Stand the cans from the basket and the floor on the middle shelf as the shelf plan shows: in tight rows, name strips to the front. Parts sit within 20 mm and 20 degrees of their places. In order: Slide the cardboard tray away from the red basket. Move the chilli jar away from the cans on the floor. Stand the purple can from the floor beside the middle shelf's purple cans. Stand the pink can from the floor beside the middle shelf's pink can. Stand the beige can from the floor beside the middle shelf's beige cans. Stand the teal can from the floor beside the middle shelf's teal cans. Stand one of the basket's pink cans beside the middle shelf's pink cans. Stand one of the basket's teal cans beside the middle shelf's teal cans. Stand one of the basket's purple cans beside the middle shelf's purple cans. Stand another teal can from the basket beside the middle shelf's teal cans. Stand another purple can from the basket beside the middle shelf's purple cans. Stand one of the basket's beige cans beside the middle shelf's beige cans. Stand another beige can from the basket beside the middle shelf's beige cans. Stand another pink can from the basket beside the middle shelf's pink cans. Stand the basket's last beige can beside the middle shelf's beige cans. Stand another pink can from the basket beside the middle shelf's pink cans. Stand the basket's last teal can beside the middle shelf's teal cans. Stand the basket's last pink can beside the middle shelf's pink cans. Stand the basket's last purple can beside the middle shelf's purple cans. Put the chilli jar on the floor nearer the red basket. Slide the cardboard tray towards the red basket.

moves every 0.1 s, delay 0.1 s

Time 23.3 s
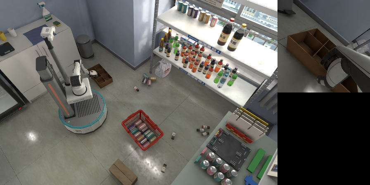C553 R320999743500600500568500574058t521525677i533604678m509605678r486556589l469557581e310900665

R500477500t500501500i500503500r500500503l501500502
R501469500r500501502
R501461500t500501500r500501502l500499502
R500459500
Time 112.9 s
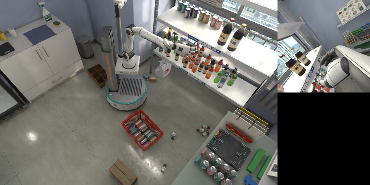C553 R634780601573535559563500422053t521529677i534603678m509603678r486557594l470555585e485772653

R499524501e500521500
R499524501e500521500
R500522500e500521500
R499520500e500521500
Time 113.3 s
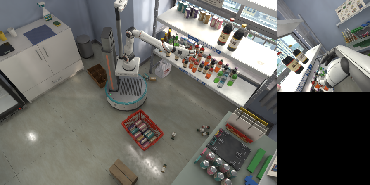C553 R634790601573534559563500422053t521529677i534603678m509603678r486557594l470555585e485781653

R499520500e500520500
R499519500e500520500
R499518500e500520500
R499517501e500521500
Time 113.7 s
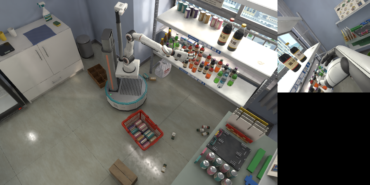C553 R634799601573534559563500422053t521529677i534603678m509603678r486557594l470555585e485790653

R499513501e500521500
R499506501e500513500
hold
hold
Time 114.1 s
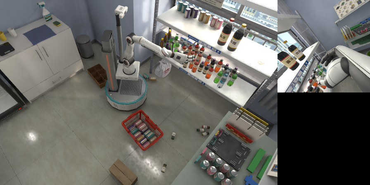C553 R634804602573534559563500422053t521529677i534603678m509603678r486557594l470555585e485796653

hold
hold
R504505503504500500500i500501500
R508511506508500501500t500494500i500506500m500506500
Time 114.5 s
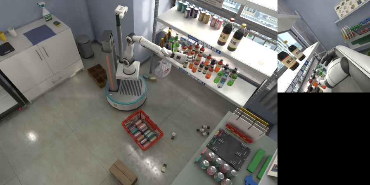C553 R635804602573533560563502422053t521529677i534603678m509603678r486557594l470555585e486796653

R511519508512500502500t500489500i500512500m500512500
R512523510515500502500t500485500i500515500m500515500
R512528509517501503500
R510529508518502504500
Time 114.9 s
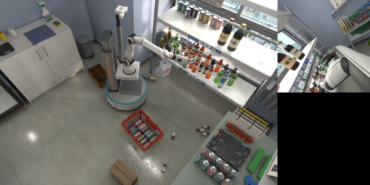C553 R640814606572522565562521424082t521515677i534618678m509618678r486557594l470555585e489797651

R508530507518502504500
R507530506517502504500
R506530506516503505500
R505531507516503505500
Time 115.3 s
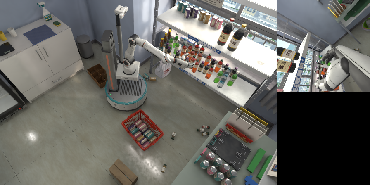C553 R644827609574509567557544431084t521514677i534619678m509619678r486557594l470555585e492797649

R505531507516503505500
R504532507517504505500
R503531507517504505500
R502532507516504506500
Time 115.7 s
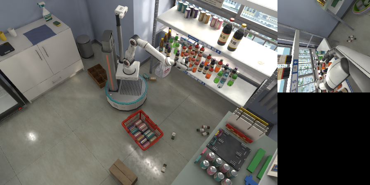C553 R646840612577497563550565442084t521514677i534619678m509619678r486557594l470555585e495798648

R501532507516504506500
R500532508516504506500
R499532509516504506500
R499532509515505507500
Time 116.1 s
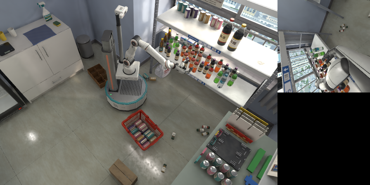C553 R647854615582488556540582458084t521514677i534619678m509619678r486557594l470555585e498799647

R498532509515505507500
R497532510516505507500
R497533511516505507500
R496533511515505507500
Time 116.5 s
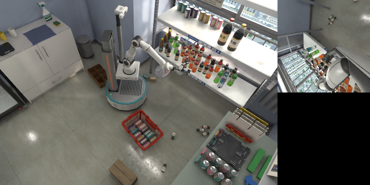C553 R647869618588484546528593477084t521514677i534619678m509619678r486557594l470555585e501800647

R495533511515505507500
R494532512515505507500
R494533513515505508500
R493533514515506508500
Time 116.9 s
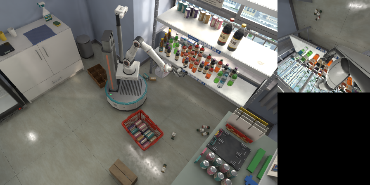C553 R645884623593485534517599499084t521514677i534619678m509619678r486557594l470555585e505802646

R492532514514506508500
R491534515514506509500
R491532515514506509500
R490532517514506509500
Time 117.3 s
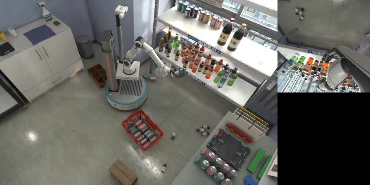C553 R642899628597490522505598520085t521514677i534619678m509619678r486557594l470555585e508803646

R489533518514506509500
R488533518514506509500
R487531518513506509500
R486532519513507509500
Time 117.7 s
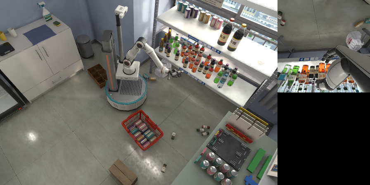C553 R638914636599500511496591540085t521514677i534619678m509619678r486557594l470555585e512805647

R485532520513507510500
R485531520513507510500
R484532521513507510500
R483532522513507510500
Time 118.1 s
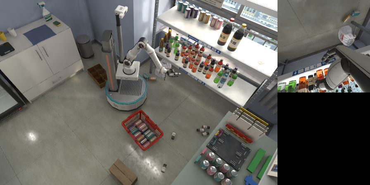C553 R631930644599513500489580559085t521514677i534619678m509619678r486557594l470555585e516807648

R482530522512507511500
R481529523512507511500
R480530524511507511500
R480530524511507511500
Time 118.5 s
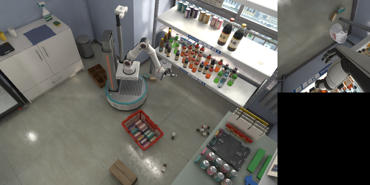C553 R623944654595530492485566574085t521514677i534619678m509619678r486557594l470555585e521809650

R479528524511507511500
R478528524511507512500
R477528526510508512500
R477528526510508512500
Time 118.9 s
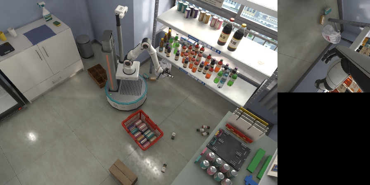C553 R614958665587548487485550585085t521514677i534619678m509619678r486557594l470555585e526812654

R476527527509507512500
R476526527509507512500
R474527528509508512500
R474527528509508512500
